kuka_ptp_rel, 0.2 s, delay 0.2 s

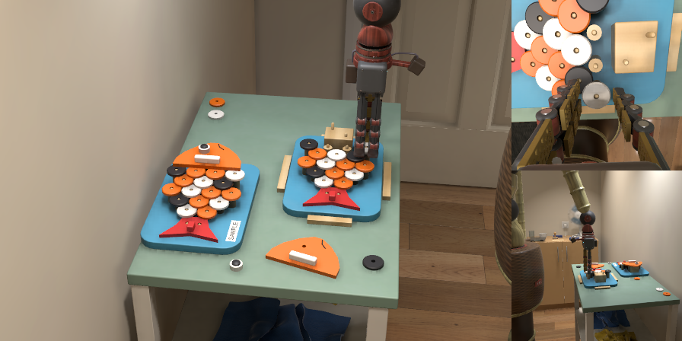R joints -20 8 43 108 0 20 -9, 435 146 854, 0 0 -100, 50 -87 0, 40. Torso joints 244. Base. Camera -244 1334 1669, 52 -65 -55, -79 -62 -2

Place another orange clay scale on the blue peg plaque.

PTP_REL {A1 0.04, A2 -1.31, A3 -0.84, A4 0.66, A5 0.03, A6 1.47, A7 -0.07}
GRIP(40.0)
